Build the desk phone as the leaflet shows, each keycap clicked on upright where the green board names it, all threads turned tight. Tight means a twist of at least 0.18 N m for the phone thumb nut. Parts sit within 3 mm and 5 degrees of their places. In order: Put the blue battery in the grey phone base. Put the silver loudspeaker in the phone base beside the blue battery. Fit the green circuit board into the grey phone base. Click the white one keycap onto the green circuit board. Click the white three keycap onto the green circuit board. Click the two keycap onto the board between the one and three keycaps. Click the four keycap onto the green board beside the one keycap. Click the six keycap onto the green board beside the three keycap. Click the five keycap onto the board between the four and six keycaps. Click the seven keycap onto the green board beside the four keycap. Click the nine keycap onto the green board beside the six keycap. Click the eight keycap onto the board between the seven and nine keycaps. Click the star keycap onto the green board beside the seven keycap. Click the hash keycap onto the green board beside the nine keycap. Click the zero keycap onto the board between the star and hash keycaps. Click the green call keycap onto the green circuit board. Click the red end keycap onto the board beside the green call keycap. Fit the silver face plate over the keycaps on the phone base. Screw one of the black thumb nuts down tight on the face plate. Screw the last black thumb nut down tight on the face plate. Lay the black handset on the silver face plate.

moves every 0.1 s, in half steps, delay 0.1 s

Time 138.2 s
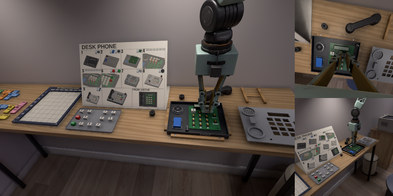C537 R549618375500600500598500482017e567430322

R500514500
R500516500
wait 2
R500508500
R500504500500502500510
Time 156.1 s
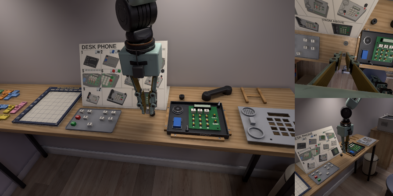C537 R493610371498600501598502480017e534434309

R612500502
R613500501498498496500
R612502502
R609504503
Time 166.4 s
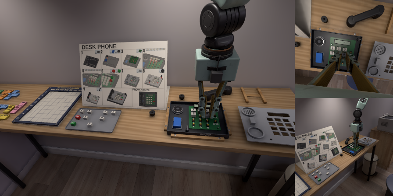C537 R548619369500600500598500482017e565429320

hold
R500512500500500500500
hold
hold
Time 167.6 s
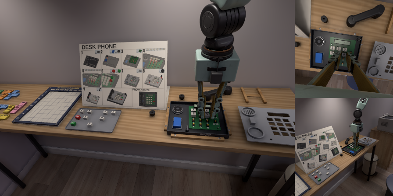C537 R548619369500600500598500482023e565429320

R466452506500502500500
R435452513
R407468518500502500500
R393488521500502500500
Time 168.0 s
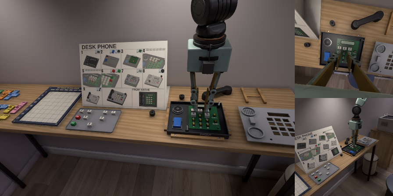C537 R539610370500600500598500481026e563424315

R385502523500504500500
R385502523
R386502522501504503500
R387502523
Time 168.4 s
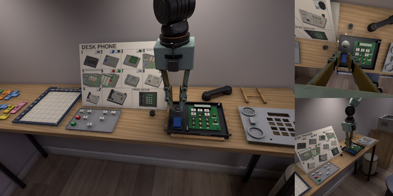C537 R515609375502600500598498478026e549429314

R386502522501502503500
R385502523501502503500
R386504524502504504500
R386502524
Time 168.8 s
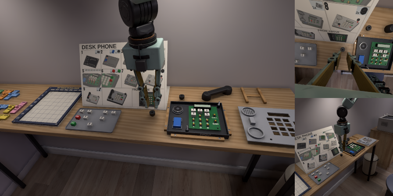C537 R491609380502600499597498476026e536438314

R386502522502504504500
R385502523
R387504523501502505500
R386502522501502505500
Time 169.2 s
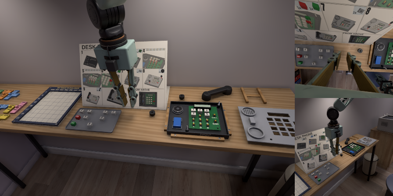C537 R467609385502600499596498473026e523448314

R386502524502504504500
R385502523502504504500
R386504524
R386504524502502504500
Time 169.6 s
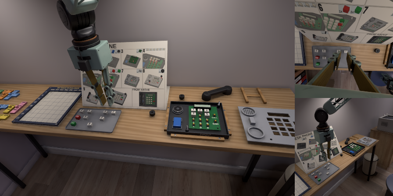C537 R443609389502600499596498471026e511463314

R388504525502504504500
R392506523
R405516521504502505500
R420530518504502505500
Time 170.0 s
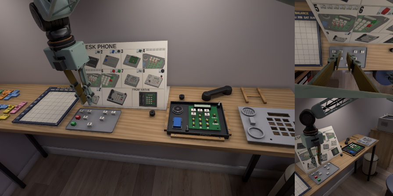C537 R420609394502600499595497469026e499485315

R441538514
R466538510501502505500
R489530507
R500516504
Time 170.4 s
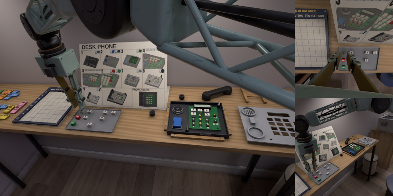C537 R410616396502600499595498468026e492506316

hold
hold
R499510502
R498518503
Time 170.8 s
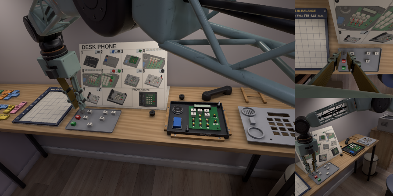C537 R410617396500600500595500468026e492506316

R498524503500502500500
R499522502
R500518500
R500514500
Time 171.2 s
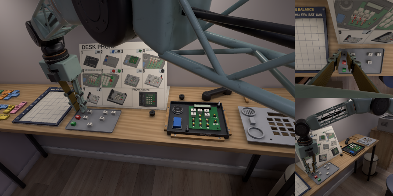C537 R410622396500600500594500467026e492509317

hold
hold
hold
R500500500500500500487
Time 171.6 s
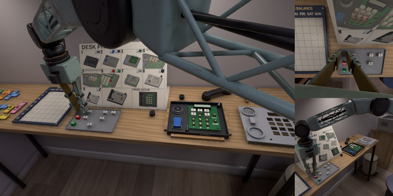C537 R410623396500600500594500467026e492510317

hold
hold
hold
hold
hold
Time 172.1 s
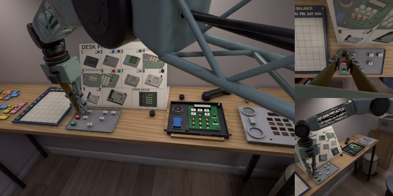C537 R410623396500600500594500467017e492510317

R500500500500500500495
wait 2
R500484500
R503466499
R518438497
R536430493500498500500
R563444488
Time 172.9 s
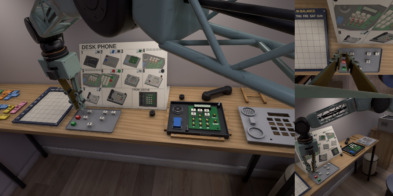C537 R411617396500600500594500467017e493503316

R582476483498498499500
R595498479
R603496478499496497500
R609496480498496496500
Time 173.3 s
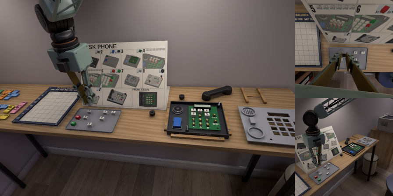C537 R427610393499600501595501468017e502477315

R609498480498496496500
R609498480496496495500
R607498479
R609498480498496496500
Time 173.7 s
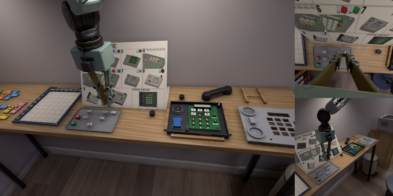C537 R449610389498600501596502471017e514458314

R609498480498496496500
R609498480498496496500
R607500479
R607500479498498496500
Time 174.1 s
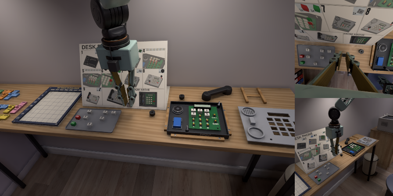C537 R472610384498600501597502474017e526445313

R609500480498496496500
R610500481
R609500480498496496500
R607498479498496496500
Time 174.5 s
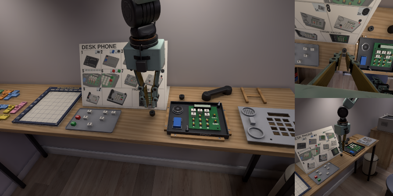C537 R495610380498600501597502476017e538436314

R609500480498496496500
R609500480498496496500
R609500480
R606502480499498495500
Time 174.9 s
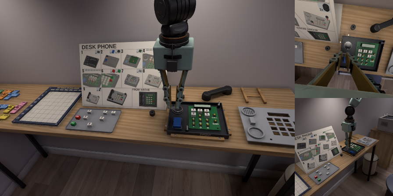C537 R518610375498600501598502479017e551429314

R603504481499496495500
R580514486
R546522492
R518522497
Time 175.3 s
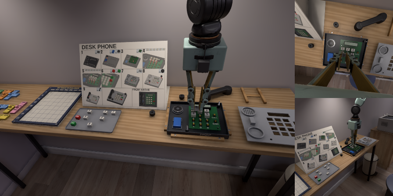C537 R539611371498600501598502481017e563425315

R504512500
hold
hold
R499502502
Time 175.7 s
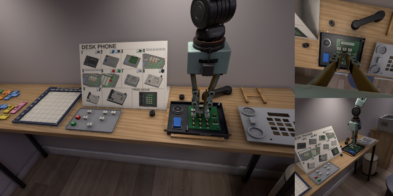C537 R541613371500600500598500481017e563426317

R500510500
R500518500
R500518500
R500514500
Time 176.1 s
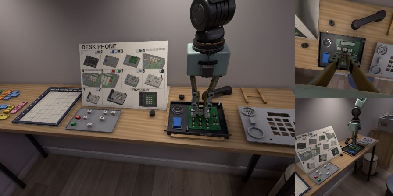C537 R541615371500600500598500481017e562428318

R500510500
R500508500
hold
hold
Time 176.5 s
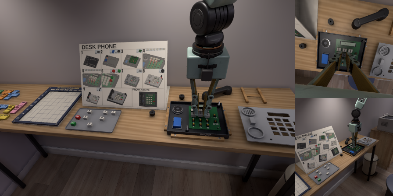C537 R541618371500600500598500481017e562429319

R500500500500500500510
R500500500500500500505
hold
hold
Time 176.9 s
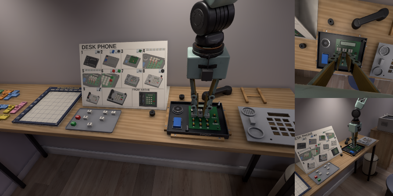C537 R541618371500600500598500481025e562429319

hold
R498496499
R499490497500500500478
hold
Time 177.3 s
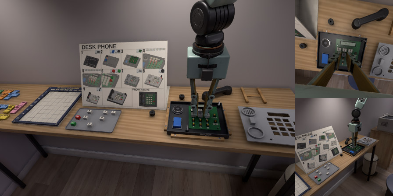C537 R541617371500600500598500481019e562429319

hold
hold
hold
R500506500
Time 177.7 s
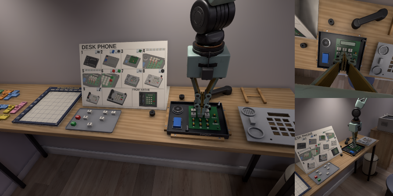C537 R541616370500600500598500481000e562428318

R500514500
R500518500
R500516500
R500514500
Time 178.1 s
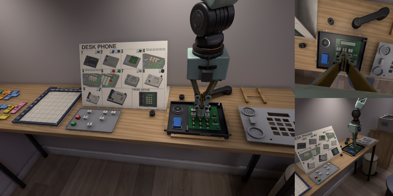C537 R541618370500600500598500481000e561429319

hold
hold
R500498500
R495482501
R474458506
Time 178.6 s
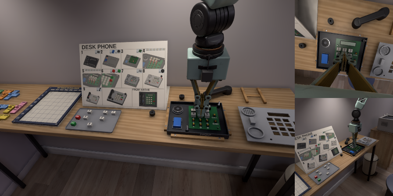C537 R541618370500600500598500481000e562429319

R447444511500500500526
R420462514500498500500
R401486519
R391502520
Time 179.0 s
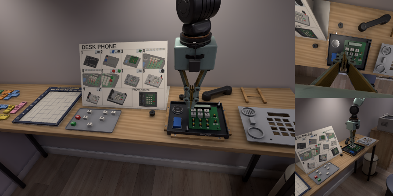C537 R529609373500600500598500482003e558426314

R391502520500498500500
R392500519
R391500520501498503500
R391502520
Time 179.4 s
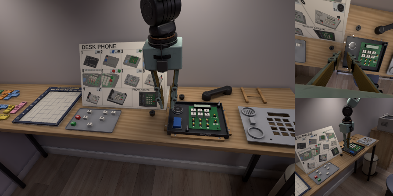C537 R506609377502600500598498483026e544432313

R393502521500498504500
R391502520502496504500
R392502523
R393502521502498504500
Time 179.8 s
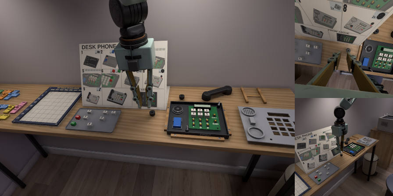C537 R484610381502600499599498485026e532441313

R393500521
R393502521
R395506518502498504500
R411524518
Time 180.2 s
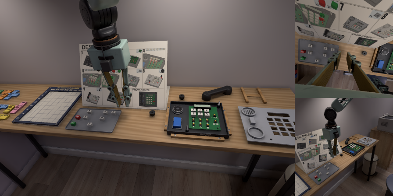C537 R461609386502600499599498485026e520451314

R430542513502498504500
R463544508
R486532504
R499514502
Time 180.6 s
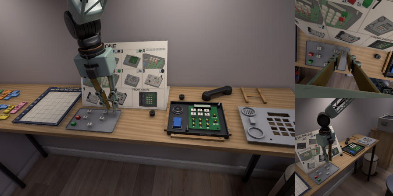C537 R449617388502600499599498486026e511464315

hold
hold
R500500500
hold
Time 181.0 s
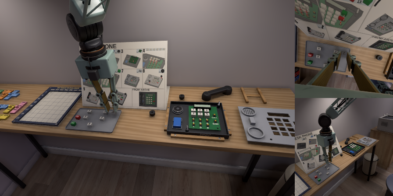C537 R449618388500600500599500486026e511464315

hold
R500508500
R500518500
R500524500
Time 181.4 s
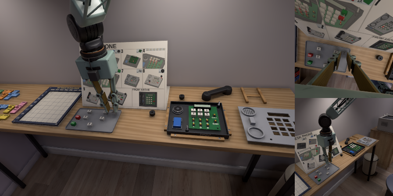C537 R449619388500600500599500486026e511465316

R500522500
R499514502
R499510502
hold
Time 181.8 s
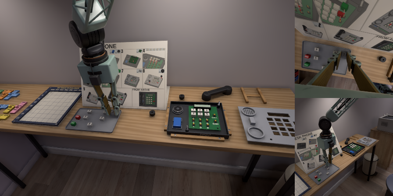C537 R449623388500600500599500486026e510467317

R500502500
hold
R500500500500500500474
hold
hold
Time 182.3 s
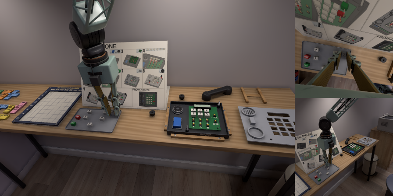C537 R449624388500600500599500486021e510468317

hold
hold
hold
R500484500
R503464499
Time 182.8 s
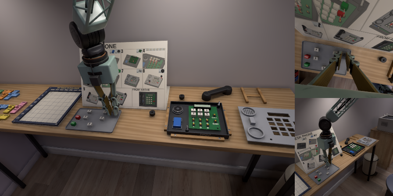C537 R449624388500600500599500486017e510468317

R516436496
R536428491
R568446482497502501500
R593476475
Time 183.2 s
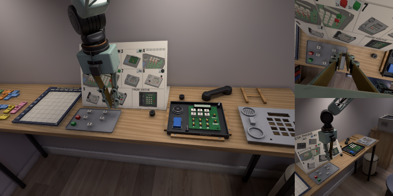C537 R454611387499600502599501486017e514458314

R608498473497502498500
R610500469498502496500
R609500471
R609500471496502495500
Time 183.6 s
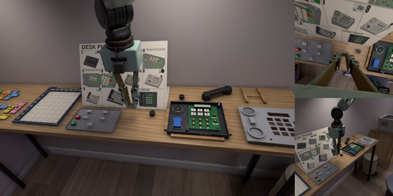C537 R476610381498600502599502485017e526444312

R608500473
R607500472498502496500
R607500472498502496500
R609500471498502496500
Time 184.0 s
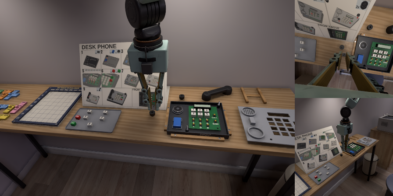C537 R499610375498600501599502483017e538434312

R608500473498502496500
R609502471498502496500
R607504472498502496500
R596510474498502496500
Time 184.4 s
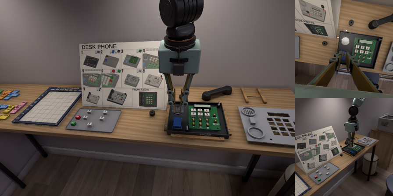C537 R522610369498600501598502482017e551426311

R566520482
R535526492
R511522497
hold
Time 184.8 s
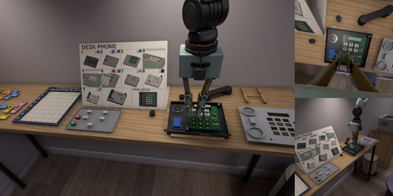C537 R534614366499600500598501481017e558425314

hold
hold
R500512500
R500522500
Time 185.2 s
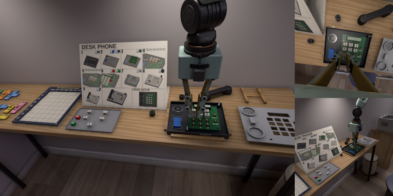C537 R534614366500600500598500481017e557426314

R499524502
R500514500
R500510500
R500512500
